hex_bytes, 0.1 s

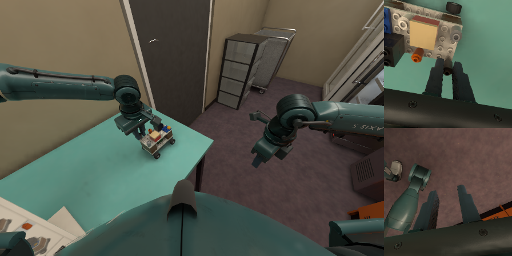R 227 385 222, 1 100 0, 80 -1 60, 30. L -204 379 333, -14 98 10, -60 0 -80, 15. Base. Head -3 46. Camera 498, 0 72 70, 100 0 0

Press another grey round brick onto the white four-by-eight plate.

800800800800800800BAD80680081C800800800FF3800800800800800
